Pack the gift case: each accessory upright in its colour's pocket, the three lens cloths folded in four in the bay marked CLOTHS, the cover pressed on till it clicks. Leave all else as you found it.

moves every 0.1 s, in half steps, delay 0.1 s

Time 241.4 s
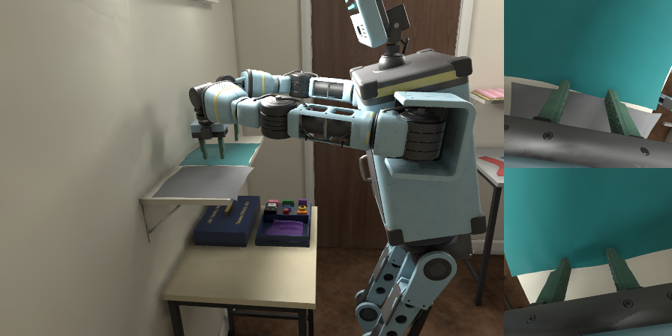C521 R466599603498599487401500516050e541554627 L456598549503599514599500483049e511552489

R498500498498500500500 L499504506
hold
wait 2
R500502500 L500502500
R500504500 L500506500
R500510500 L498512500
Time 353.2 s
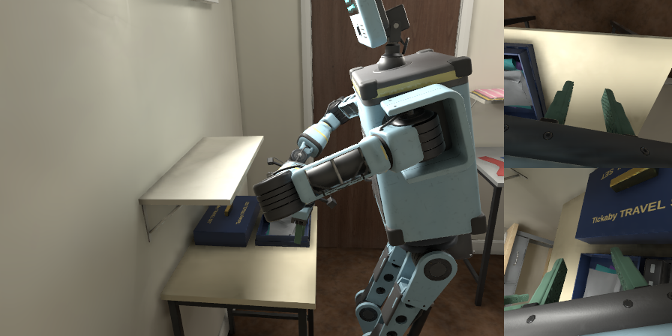C521 R497653579433548443474557578061e585585650 L523660511487599505466500406040e505586438

R491502507509514509507e472478499
R490506505513516511500
R482502506517520512506
R480504504519520512500
R480506506521520510506
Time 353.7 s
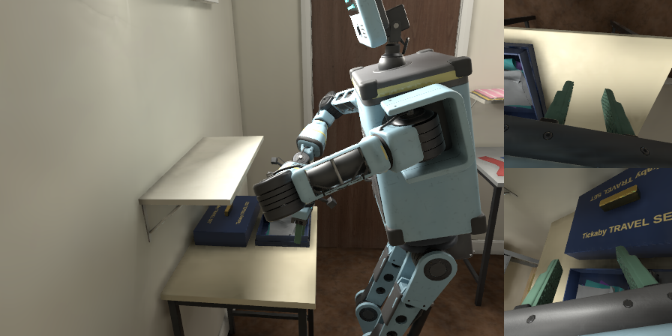C521 R493654581420546461482544588074e576581649 L523660512487599505466500406040e505586438

R482506506523520506500
R480506504523520506506
R480506504522520504500
R480508506524520502506
R478506504524520502500
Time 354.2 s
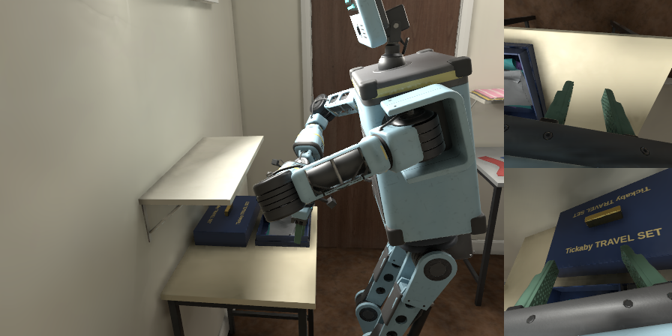C521 R488655582413547487498523597092e565583643 L523660512487599505466500406040e505586438

R478508504524520502505
R480508504524520500500e452512465
R476510504522520500504e452512463
R463512508518516500500
R455516509512510499500
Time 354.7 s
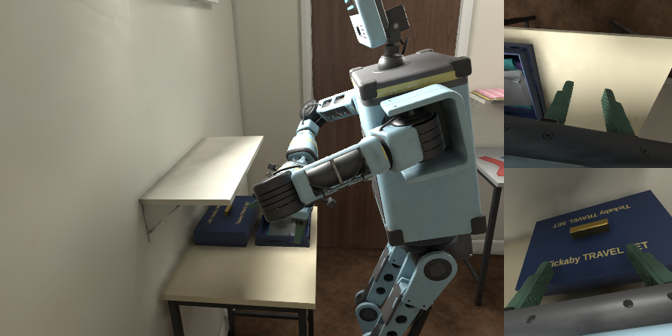C521 R482658583412547511515504599101e555586635 L523660511487599505466500406040e505586438

R451514509504506500500
R455514509500502500504
R461512508
R467510507
R472508505
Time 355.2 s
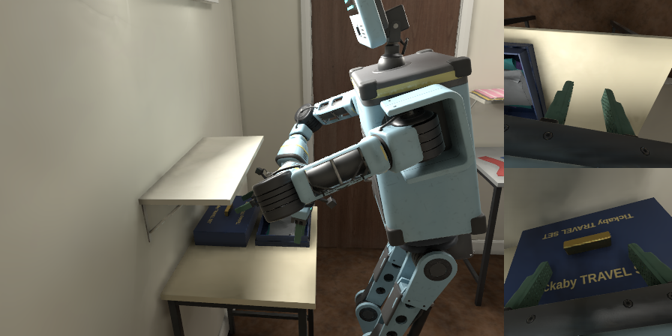C521 R468662586413547516518500598105e548588628 L523660512487599505466500406040e505586438

R478506504
R486504503
R492502501
hold
hold
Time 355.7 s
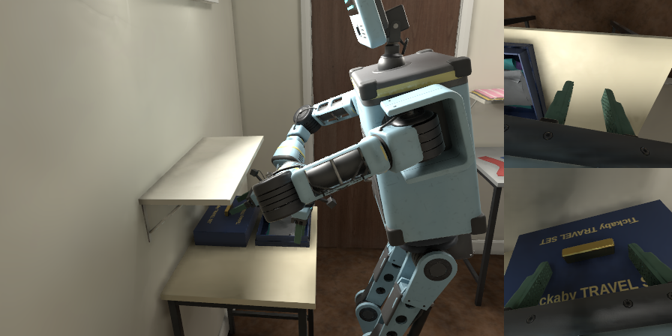C521 R465663587413547516518500598105e547589627 L523660512487599505466500406040e505586438

R498500500
R494502503
R488504503
R484506504502500500500
R478508504
R475510507502500502500e488500485
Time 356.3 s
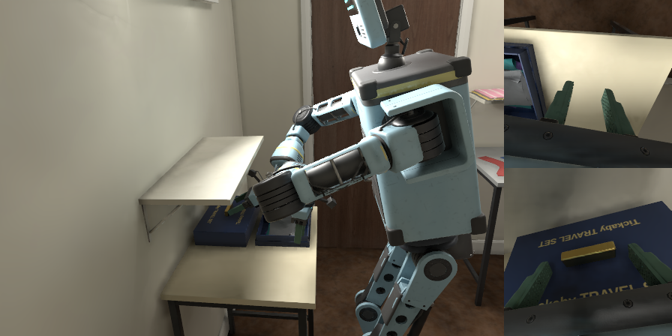C521 R462664587413546516518499598105e546590625 L523660512487599505466500406040e505586438

R477510506
R482508504
R490508501
R492504501
R496502500
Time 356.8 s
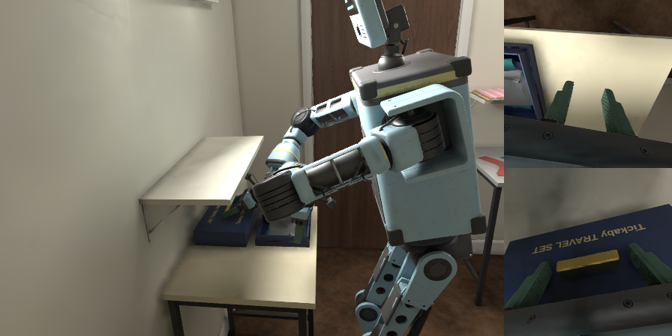C521 R457666588413546517518499598105e544591622 L523660512487599505466500406040e505586438

hold
hold
hold
R500500500500498500479
hold
R500500502500500500500
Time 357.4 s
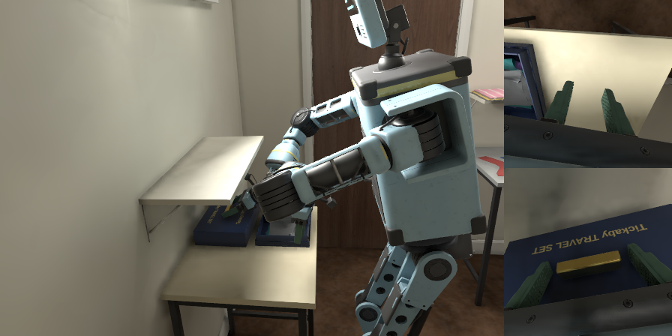C521 R457666588412546516517499598090e544591622 L523660512487599505466500406040e505586438

hold
R500500500500500500484
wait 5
R500498500
R500496500
R500490500
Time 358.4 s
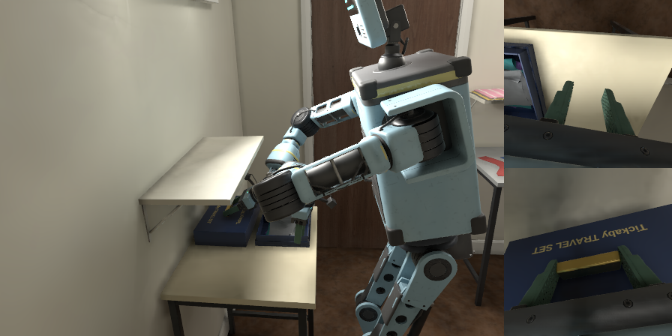C521 R457666588413546516517499598079e544591622 L523660512487599505466500406040e505586438

R500482500
R500476498
R502472498
R504468500
R504466502
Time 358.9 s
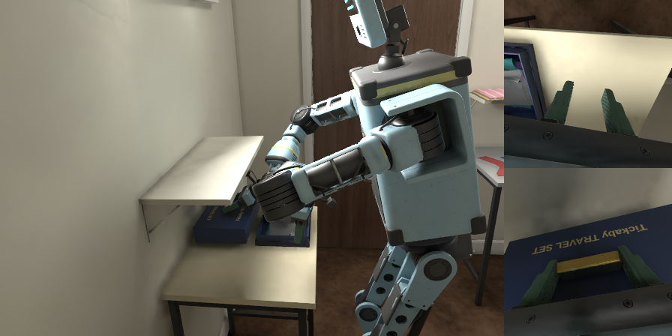C521 R457662588413546516517499598079e544588624 L523660512487599505466500406040e505586438

R506468499
R508470499
R508470499
R508472497
R506478499
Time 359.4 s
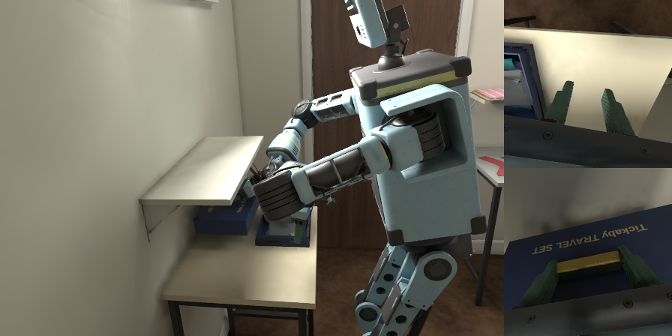C521 R459653588413546516517499598079e546582628 L523660512487599505466500406040e505586438

R504484500
R504490500
R502492500
Re496492500
hold
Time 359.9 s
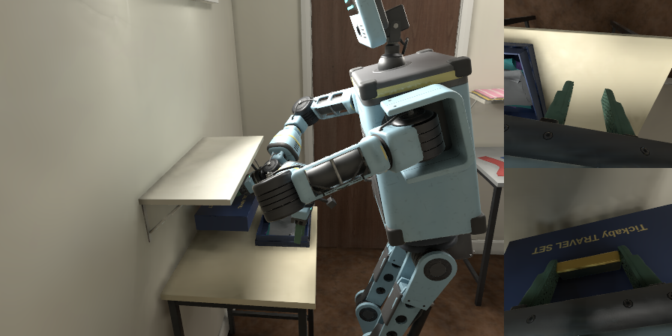C521 R460649588413546516518499598079e546580629 L523660512487599505466500406040e505586438

hold
hold
R504498498
R508498497
R512498499
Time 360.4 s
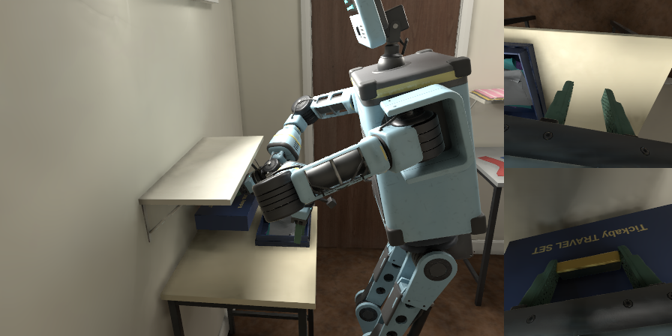C521 R460649588413546516517499598079e546580630 L523660512487599505466500406040e505586438

R516500498
R524500498
R530498497
R534498495
R540498494
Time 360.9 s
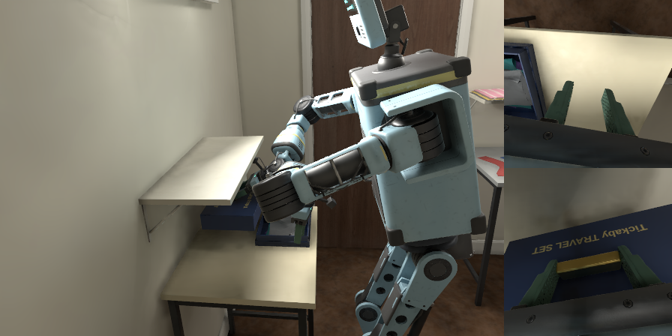C521 R467649587413546516517499598079e549580632 L523660512487599505466500406040e505586438

R546498495500498500500
R552498493
R556498492
R556498492e517500512
R554496495e515500511
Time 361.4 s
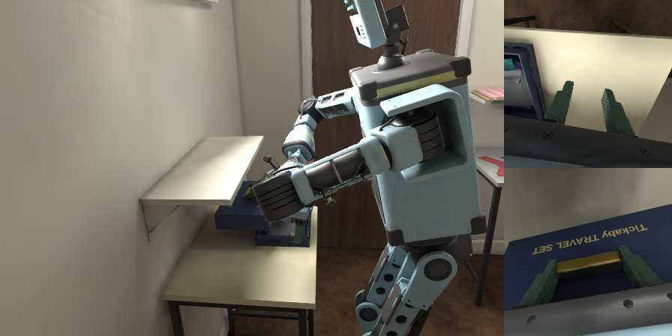C521 R480649586413546515517499599079e553581636 L523660512487599505466500406040e505586438

R556494492e517502512
R558498492
R556496492
R557498490
R556498492
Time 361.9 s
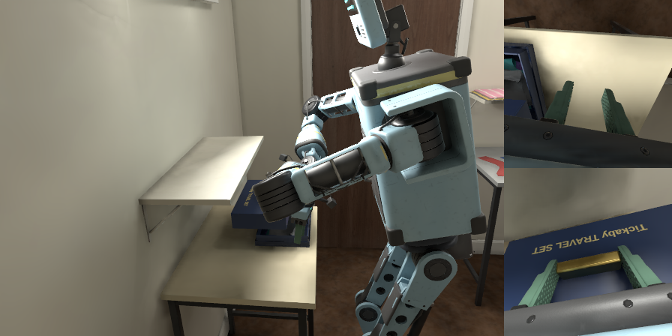C521 R495648584413546515517499599079e558583639 L523660512487599505466500406040e505586438

R550500493
R546500493
R540502494500498500500e527520507
R536502494e527520507
R530500495
